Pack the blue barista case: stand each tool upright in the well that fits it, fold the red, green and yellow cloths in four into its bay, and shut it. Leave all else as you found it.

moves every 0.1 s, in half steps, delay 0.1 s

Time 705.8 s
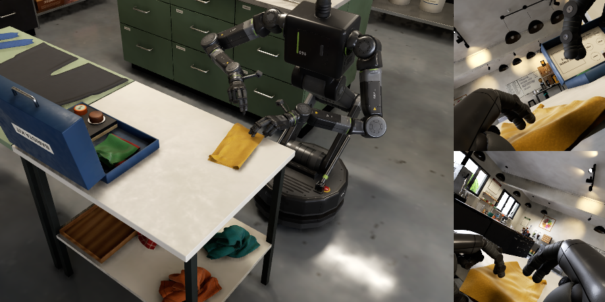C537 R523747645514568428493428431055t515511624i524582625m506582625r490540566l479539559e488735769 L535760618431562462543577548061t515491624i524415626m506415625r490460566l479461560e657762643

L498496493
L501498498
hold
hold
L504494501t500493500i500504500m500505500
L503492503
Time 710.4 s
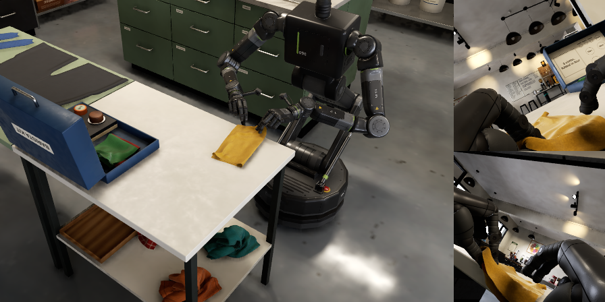C537 R523758640513553416495416447055t515511624i524582625m506582625r490540566l479539559e508759771 L539754621431562462543577548000t512462625i525452625m505449625r490457556l478458551e659760641

R500506479
R500504479
R499504481
R497500480
R497498482
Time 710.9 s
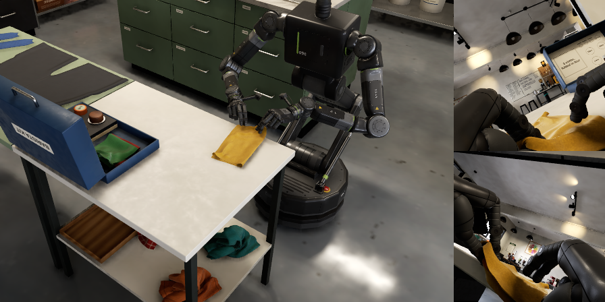C537 R523760635512552415494415447055t515511624i524582625m506582625r490540566l479539559e511761766 L539754621431562462543577548000t512462625i525452625m505449625r490457556l478458551e659760641

R498498485
R498498485
R497496482
R498496485
R497496489
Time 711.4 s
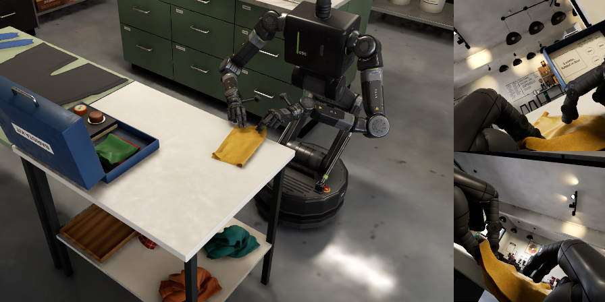C537 R522760630512552415494415447055t515511624i524582625m506582625r490540566l479539559e510761761 L539754621431562462543577548000t512462625i525452625m505449625r490457556l478458551e659760641

R500498494
hold
hold
hold
R507500496
R515500492
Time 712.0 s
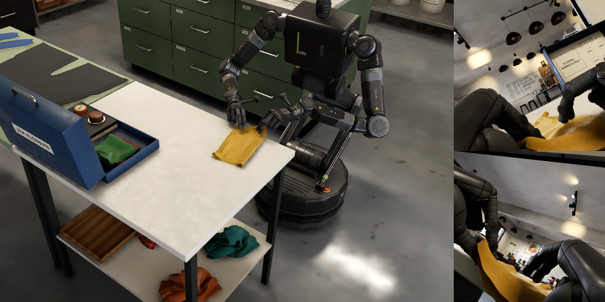C537 R521760629512552415494415447055t515511624i524582625m506582625r490540566l479539559e509761759 L539754621431562462543577548000t512462625i525452625m505449625r490457556l478458551e659760641

R518500487
R518498487
R511488491r500500501
R505480497
R502470501
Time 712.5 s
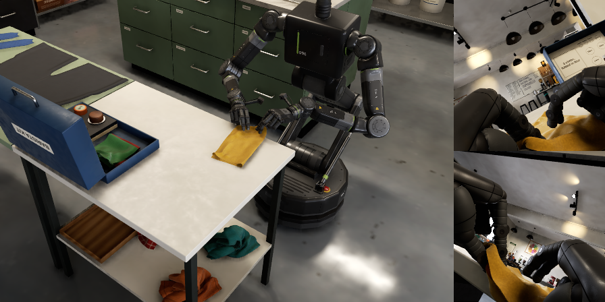C537 R525759626512552415494415447056t515511624i524582625m506582625r490540566l479539559e510762756 L539754621431562462543577548000t512462625i525452625m505449625r490457556l478458551e659760641

R499470502
R494472507
R491478510
R488482511
R488486511
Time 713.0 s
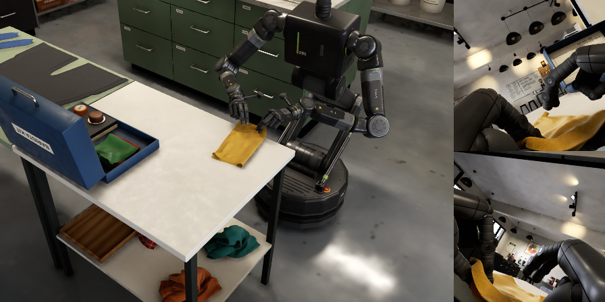C537 R523753627512552415494415447056t515511624i524582625m506582625r490540566l479539559e505758757 L539754621431562462543577548000t512462625i525452625m505449625r490457556l478458551e659760641

hold
hold
hold
R501498502t500503500i500497500m500497500
R501500504t500505500i500495500m500495500
R501502504t500505500i500495500m500495500
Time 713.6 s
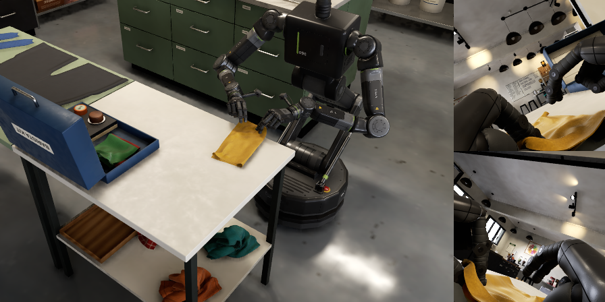C537 R522752628512552415494415447053t515512624i524580625m506581625r490540566l479539559e504757758 L539754621431562462543577548000t512462625i525452625m505449625r490457556l478458551e659760641

R503502505t500505500i500495500m500495500
R503500505t500504500i500496500m500495500
R501500504t500504500i500496500m500495500
R500500506t500504500i500496500m500495500
R500502506t500504500i500496500m500495500
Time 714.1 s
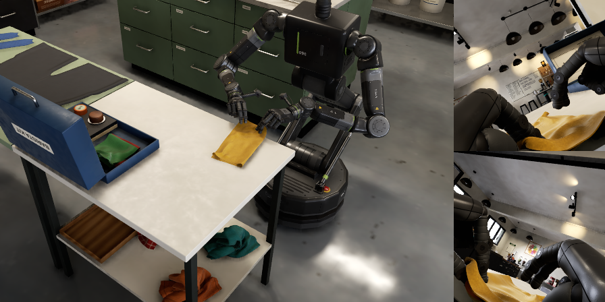C537 R522753629512552415494415447038t515519624i524573625m506572625r490540566l479539559e504757759 L539754621431562462543577548000t512462625i525452625m505449625r490457556l478458551e659760641

Rt500504500i500496500m500495500
R501500504t500504500i500496500m500495500
R503500505t499504500i500496500m500495500
R503500505t499504500i500496500m500495500
R503502505t500505500i500496500m500495500
